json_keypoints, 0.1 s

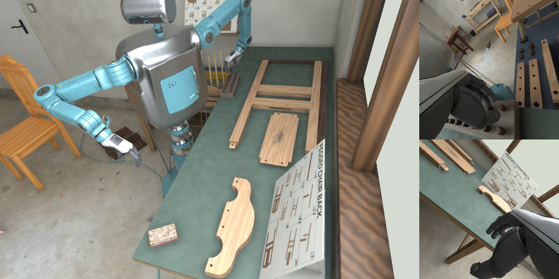R 291 -401 167, 0 0 -100, 91 42 0, 64, tips 15 7 124, 21 86 125, 5 86 125. L -65 529 68, 0 0 -100, 34 94 0, 15, tips 15 -33 123, 24 -63 125, 6 -63 124. Base. Camera 1137 -593 896, -62 44 -65, 66 74 -13
{"right": {"points": [291.8, -401.3, 286.8, 253.1, -418.8, 166.9, 329.6, -383.2, 166.7], "thumb": [15.3, 6.8, 123.8], "index": [21.1, 86.3, 125.1], "middle": [4.6, 86.0, 124.8]}, "left": {"points": [-65.5, 529.4, 187.8, -59.4, 545.6, 67.7, -71.2, 512.4, 67.8], "thumb": [15.3, -32.7, 123.1], "index": [23.6, -62.6, 124.6], "middle": [6.4, -63.2, 124.1]}, "base": [0.0, 0.0, 0.000]}

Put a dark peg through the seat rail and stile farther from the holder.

{"right": {"points": [291.8, -401.6, 286.6, 253.0, -419.1, 166.8, 329.6, -383.5, 166.5], "thumb": [14.7, 6.7, 123.6], "index": [21.1, 86.6, 125.0], "middle": [4.7, 86.6, 124.8]}, "left": {"points": [-65.1, 528.4, 187.3, -58.3, 547.1, 67.3, -71.6, 510.2, 67.2], "thumb": [14.8, -29.8, 124.1], "index": [24.0, -64.1, 125.2], "middle": [6.4, -64.3, 124.8]}, "base": [0.0, -0.1, 0.000]}
